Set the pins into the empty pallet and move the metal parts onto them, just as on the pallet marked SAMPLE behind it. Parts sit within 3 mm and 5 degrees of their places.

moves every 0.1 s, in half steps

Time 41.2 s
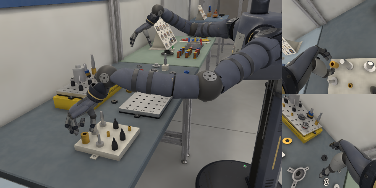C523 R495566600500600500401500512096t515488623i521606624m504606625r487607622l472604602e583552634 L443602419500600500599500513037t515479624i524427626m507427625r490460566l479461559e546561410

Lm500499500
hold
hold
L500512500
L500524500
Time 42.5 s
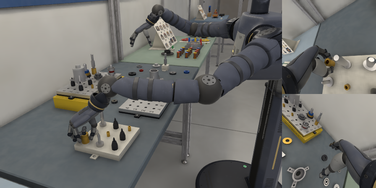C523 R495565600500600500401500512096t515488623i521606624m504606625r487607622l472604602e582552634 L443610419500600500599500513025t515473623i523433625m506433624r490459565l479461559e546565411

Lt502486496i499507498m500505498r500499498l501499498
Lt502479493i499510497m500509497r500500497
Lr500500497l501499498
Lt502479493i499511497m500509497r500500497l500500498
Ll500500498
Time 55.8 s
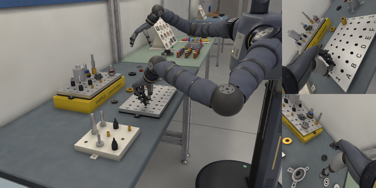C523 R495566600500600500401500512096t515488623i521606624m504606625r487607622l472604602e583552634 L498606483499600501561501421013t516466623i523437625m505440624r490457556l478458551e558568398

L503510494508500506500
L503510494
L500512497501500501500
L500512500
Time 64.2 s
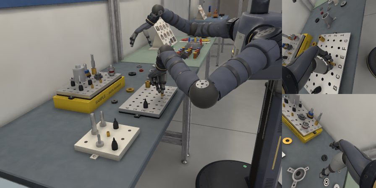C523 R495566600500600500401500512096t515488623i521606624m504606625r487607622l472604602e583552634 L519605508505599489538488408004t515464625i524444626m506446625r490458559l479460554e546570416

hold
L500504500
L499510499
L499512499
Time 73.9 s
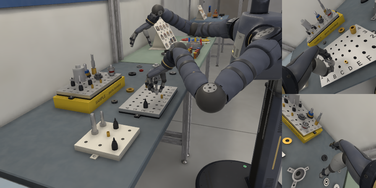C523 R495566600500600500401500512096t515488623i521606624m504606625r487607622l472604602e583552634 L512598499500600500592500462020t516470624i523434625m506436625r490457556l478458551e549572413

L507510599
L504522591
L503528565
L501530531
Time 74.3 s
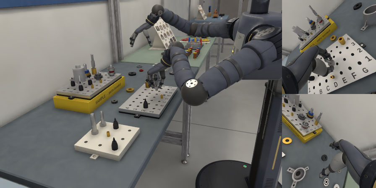C523 R495566600500600500401500512096t515488623i521606624m504606625r487607622l472604602e583552634 L513602518500600500592500461020t516470624i523434625m506436625r490457556l478458551e542575431

L500522508
hold
L500500500
hold
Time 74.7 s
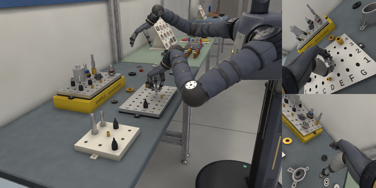C523 R495565600500600500401500512096t515488623i521606624m504606625r487607622l472604602e583552634 L513606520500600500592500462020t516470624i523434625m506436625r490457556l478458551e542577432

hold
L503502497500500503500
L504506496500500506500
L504508496500500506500
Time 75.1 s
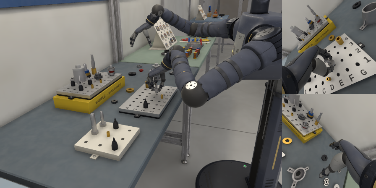C523 R495566600500600500401500512096t515488623i521606624m504606625r487607622l472604602e583552634 L513606520498600500592502462020t516470624i523434625m506436625r490457556l478458551e543578431

L503508497501500504500
L501510499
L501510499
L501508499
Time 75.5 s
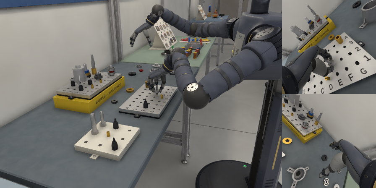C523 R495566600500600500401500512096t515488623i521606624m504606625r487607622l472604602e583552634 L514608519496600501592504462020t516470624i523434625m506436625r490457556l478458551e544579430

L500502500
hold
L500498500
hold
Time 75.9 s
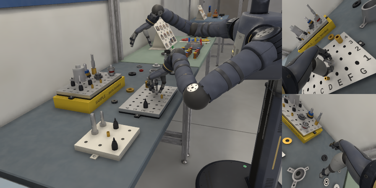C523 R495566600500600500401500512096t515488623i521606624m504606625r487607622l472604602e583552634 L514609519496600501592504462020t516470624i523434625m506436625r490457556l478458551e544579430

L500504500
L500510500t501483495i499510497m500506497
L500512500t501492498i499505499m500503499
L500510500t500501500i500499500m500499500
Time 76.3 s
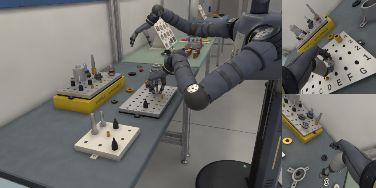C523 R495566600500600500401500512096t515488623i521606624m504606625r487607622l472604602e583552634 L514611519496600501592504462020t515470624i523434625m506436625r490457556l478458551e544580430

Lt500501500i500498500m500498500
Lt500502500i500497500m500497500
Lt500503500i500496500m500496500
Lt500507500i500495500m500494500r500502502l500501502
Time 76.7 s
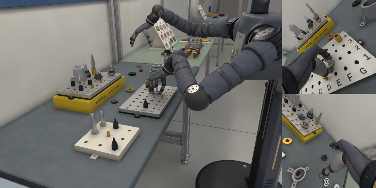C523 R495566600500600500401500512096t515488623i521606624m504606625r487607622l472604602e583552634 L514611519496600501592504462026t515472624i523430625m506433625r490457556l478458551e544580430

Lt500508500i500497500m500495500r500501504l501503503
Lt500508500r500502507l501502505
L501488499t500507501m500498501l501501503
L501468499t500504501m500500501r500502505l500500505e489480502
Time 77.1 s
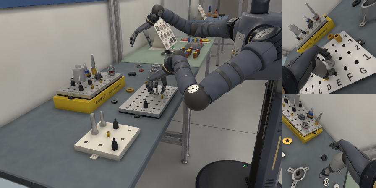C523 R495566600500600500401500512096t515488623i521606624m504606625r487607622l472604602e583552634 L514610519496600501592504462038t515481624i523427625m506428625r490459562l478461556e544580430

L497444494t500498500i500501500m500501500r500501504
L492428483t500489499i500504500m500504499r500500501l501500501
L482438457500502500500t500496500i500501500m500502500r500500501l501500501
L471464426500506500500t500491499i500504499m500505499r500500499l501500499
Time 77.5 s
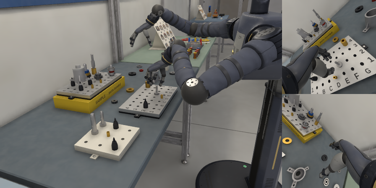C523 R495566601500600500401500512096t515488623i521606624m504606625r487607622l472604602e583552634 L512597515496600501592504461030t515475624i523430625m506430625r490460565l479461559e542573427

L463486406499506499500t500502500i501500500m500499500r500500501l500500501
L462498402500506497500e540478410
L464500403501508499500t500504501i500499501
L464500403500506500500
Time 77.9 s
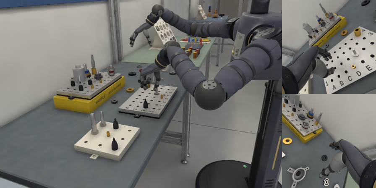C523 R495566600500600500401500512096t515488623i521606624m504606625r487607622l472604602e583552634 L504595494497600501590503456032t515477624i524430625m506430625r490460566l478461559e551568407

L462500405499506499500
L461500403499506499500
L461500403500506500500
L464500403500506500500
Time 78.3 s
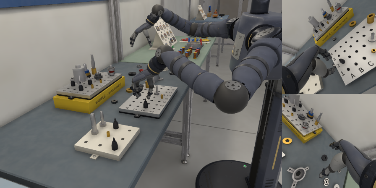C523 R495566600500600500401500512096t515488623i521606624m504606625r487607622l472604602e583552634 L495595472498600500588502452033t515477625i524430626m506429625r490460566l478461559e561564394

L464500403501506499500
L462500405500506500500
L462502405499506499500
L462500405499506499500e521482481
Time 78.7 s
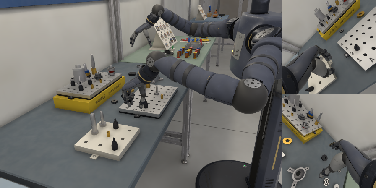C523 R495566600500600500401500512096t515488623i521606624m504606625r487607622l472604602e583552634 L487596451499600501585501448033t515477625i524430626m506429625r490460566l478461559e569560387

L462500405500506500500e516482485
L462500402500506500500
L464500403500508500500
L462502405499508499500
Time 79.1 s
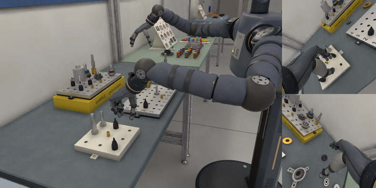C523 R495566600500600500401500512096t515488623i521606624m504606625r487607622l472604602e583552634 L479596429499600501582501443033t515477625i524430626m506429625r490460566l478461559e571558385

L462504408499506499500
L466508412497506500500
L474512432499504501500
L482518457500502500500
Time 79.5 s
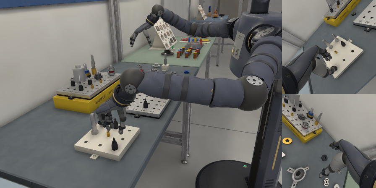C523 R495566600500600500401500512096t515488623i521606624m504606625r487607622l472604602e583552634 L472597410500600501580500440032t515477625i524430626m506429625r490460566l478461559e567558387

L491516478
hold
L500500500499500501500
hold
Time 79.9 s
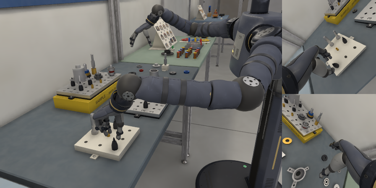C523 R495566600500600500401500512096t515488623i521606624m504606625r487607622l472604602e583552634 L470600408500600501580500439032t515477625i524430626m506429625r490460566l478461559e566559388

hold
L500510500
L500526500
L499540501
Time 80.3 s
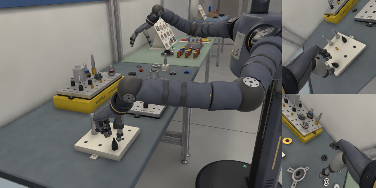C523 R495566600500600500401500512096t515488623i521606624m504606625r487607622l472604602e583552634 L470601408500600500580500440032t515477625i524430626m506429625r490460566l478461559e566560388

L500548500t500498500i500502500
L501544501t500497499
L500530500t500490498i500505499m500504499r500500499l501500499
L500514500t500498500i500502499m500504500r501500500l501500500
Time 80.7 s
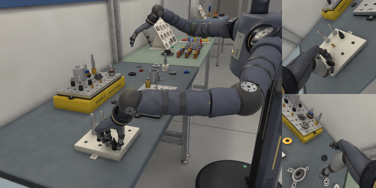C523 R495566600500600500401500512096t515488623i521606624m504606625r487607622l472604602e583552634 L470611408500600500580500439027t515473624i524432626m506430625r490460566l479461559e567563389

Lt500495499i500504499m500502499r500500499
Lt501488496i499507498m500505498r500500498l500499498
L500500500t502478493i499512497m499509497r500500497l500500497
Lt502484495i499508498m500506498r500500497l501500497
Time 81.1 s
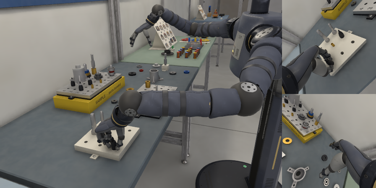C523 R495565600500600500401500512096t515488623i521606624m504606625r487607622l472604602e583552634 L471612408500600500580500440015t515467622i523437624m506437623r490460564l479461557e567564389

Lt502482494i499510497m500505498r500500497l501499498
Li498511497m500504499r500500497l501499498
Lt503481493i498513496m500506498r500500497l500500498
Lt503480493r500500497l500500498
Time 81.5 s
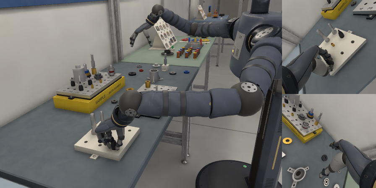C523 R495565600500600500401500512096t515488623i521606624m504606625r487607622l472604602e583552634 L471612408500600500580500440014t515467623i524438625m506439623r490460560l479460555e567564389

Lt503479493i498513496m500506498l500500498
Lr500499498l500499498
L499494501
L499482501
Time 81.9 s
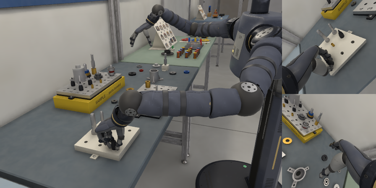C523 R495565600500600500401500512096t515488623i521606624m504606625r487607622l472604602e583552634 L471611408500600500580500440013t514467623i524438625m506439623r490459558l479459552e567563389

L501470507t504479492r499499499l500499499e502484493
L506462516e505482490
L519464539e513486485
L535476565t504483494i497512496m500504498r500499499e524492481
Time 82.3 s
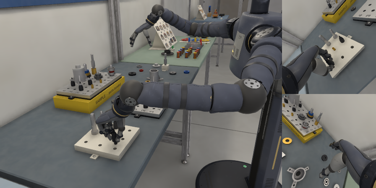C523 R495566600500600500401500512096t515488623i521606624m504606625r487607622l472604602e583552634 L472604412500600500580500439013t514466623i524438625m506439623r490458557l478458551e568560387

L543486583t504485495i498511497m500503499e522492483
L542492591t504483494i498512496m500505498r500498499
R500500500 L539496594t504480493i498514495m499506498
L536498597
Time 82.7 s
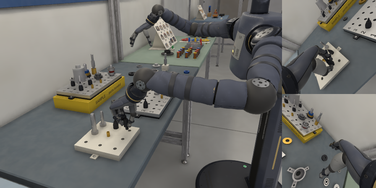C523 R495565600500600500401500512096t515488623i521606624m504606625r487607622l472604602e583552634 L481603432500600500580500440013t515466623i524438625m506438623r490457556l478458551e572559385

L532498598t505478492i497516495m499508498
R501500501 L525498602
L518498603
L512496603
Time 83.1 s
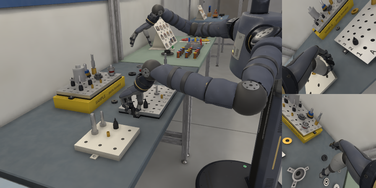C523 R495565600500600500401500512096t515488623i521606624m504606625r487607622l472604602e583552634 L487602451500600500580500440012t515466623i525437626m505440624r490457556l478458551e567563389

R500500500 L506496602
L499498603e446516554
L494498603e445514561
L491496603i496517494e444510567
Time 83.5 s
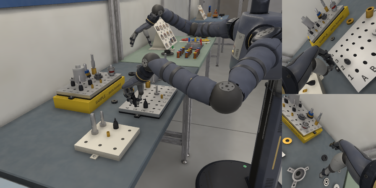C523 R495565600500600500401500512096t515488623i521606624m504606625r487607622l472604602e583552634 L487602477500600500580500440012t515466623i525438626m505440624r490457556l478458551e556567400

L488500600
L486506594
L489512575
L494516546
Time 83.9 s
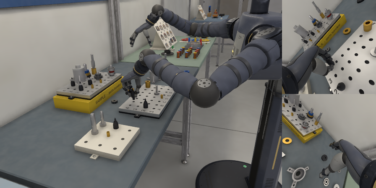C523 R495566600500600500401500512096t515488623i521606624m504606625r487607622l472604602e583552634 L484603496500600500580500439013t516466623i523437626m505440624r490457556l478458551e546569415

L498514521
L500506506
hold
hold
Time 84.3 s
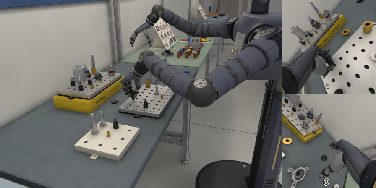C523 R495565600500600500401500512096t515488623i521606624m504606625r487607622l472604602e583552634 L483605500500600500580500440013t516466623i523437626m505440624r490457556l478458551e545570418

L501500499
L502504496506500503500
L502506493512500508500t503478492i498518493
L505508493512500508500
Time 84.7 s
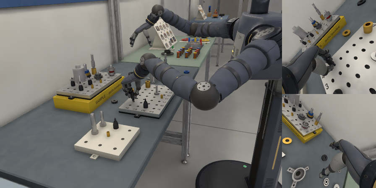C523 R495566600500600500401500512096t515488623i521606624m504606625r487607622l472604602e583552634 L484606499496600506579506440013t515466624i524438626m505440624r490457556l478458551e547572415

L506508495510500508500
L503510497
L500512500
hold
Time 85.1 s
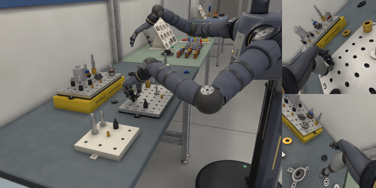C523 R495566600500600500401500512096t515488623i521606624m504606625r487607622l472604602e583552634 L484609499494599509579510440012t515467624i525438626m505440624r490457556l478458551e550574413

hold
hold
L501506499
L500512500t503483494i497513495m501504498
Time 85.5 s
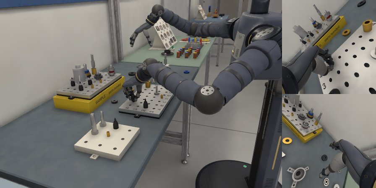C523 R495566600500600500401500512096t515488623i521606624m504606625r487607622l472604602e583552634 L484610499494599509579510440012t515467624i525438626m505440624r490457556l478458551e550575413

L500512500t501494499i499504499m500501500
L500508500t500501500i500499500m500499500
Lt500502500i500498500m499498500
Lt500503500i500497500m500497500
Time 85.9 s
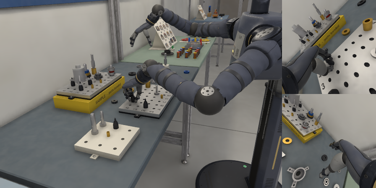C523 R495565600500600500401500512096t515488623i521606624m504606625r487607622l472604602e583552634 L484611499494599509579510440016t515468624i525435626m505438624r490457556l478458551e550575413

Lt500504500i500497500m500496500
Lt500509500i499494499m501493500r500502503l500501501
Lt500510501i499496500m501495501r500504505l501502505
L501502499t500510501m501496501r500501505l500501504
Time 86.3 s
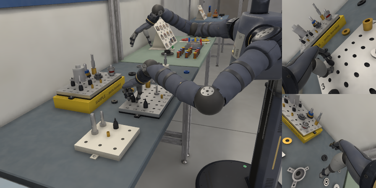C523 R495566600500600500401500512096t515488623i521606624m504606625r487607622l472604602e583552634 L484611499494599509579510440028t515474624i524430626m506431625r490460560l479460554e550575413

Lt500509501r500501503l500501503
Lr500500502l500500502
Lr500500502
Lt500505501r500500502l501500502
Lr500500502
Lr500500502l500500502
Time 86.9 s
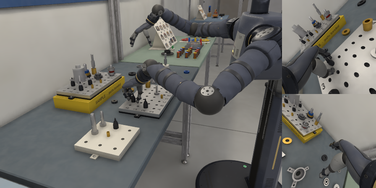C523 R495566600500600500401500512096t515488623i521606624m504606625r487607622l472604602e583552634 L484611499494599509579510440033t515478624i524430626m506430625r490460564l479460558e550575413

L501492499t500503501r500500502
L501474499t500504501i500503499m500501500r500500502l500501502
L495446494t500495500i500504499m500503500
L489426485500502500500t500493500i500503500
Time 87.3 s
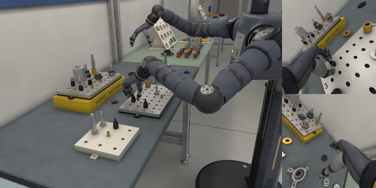C523 R495566600500600500401500512096t515488623i521606624m504606625r487607622l472604602e583552634 L484605498494599509579510440033t515480625i524432625m506431625r490460566l478461560e549573413

L479436462499504499500t500495499i500499500m501500500
L462460434497504497500t500492498i500503499m500504499r500500499l501499499
L453480418496504496500t500498500i500501500m500501500r500501500
L449488414494504497500t500491498i499505499m499504499r500500499l500500499
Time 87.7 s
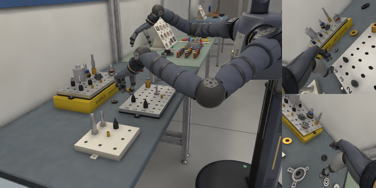C523 R495565600500600500401500512096t515488623i521606624m504606625r487607622l472604602e583552634 L476595485496600507578507438022t515472624i524435625m506435625r490460566l479461559e549566409

L449490414496504498500t501484495i499508498m499507497r500500497l500500497e504476483
L449490414496504498500t500502501i500499501m500499501r500500501l500500501
L449490414496504498500
L449492414494504497500r500500502l500500502
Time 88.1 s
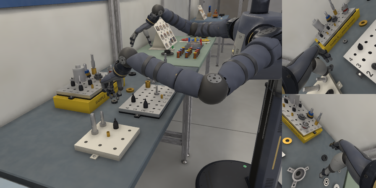C523 R495565600500600500401500512096t515488623i521606624m504606625r487607622l472604602e583552634 L465593466498600504576504435018t515469624i523436625m506436625r490460566l479461559e549562406

L452496417i500498500m500498500
L456502421496502498500t500501500
L463508439496504498500
L476514462
